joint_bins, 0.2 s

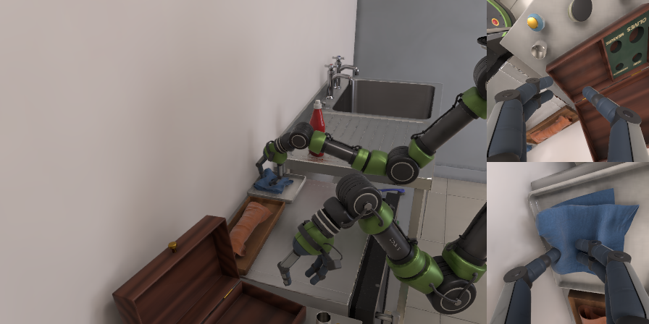R joints 2 30 78 -9 -53 -168, 770 -266 35, 28 -4 -96, -94 20 -28, 22, tips 0 -20 146, 12 19 147, -12 19 147. L joints 21 17 129 -6 -96 -162, 536 389 172, 24 -3 -97, 77 62 17, 43, tips 0 31 145, 12 -30 147, -12 -29 147. Torso joints 599. Base. Camera 413 1146 856, 27 -85 -46, -96 -28 -5

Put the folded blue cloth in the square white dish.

128 128 137 129 119 127 46 128 128 128 128 128 128 128 128 128 128 128 128 128 128 128 89 128 128 128 128 128 128 128 128 128 128 128 128 128
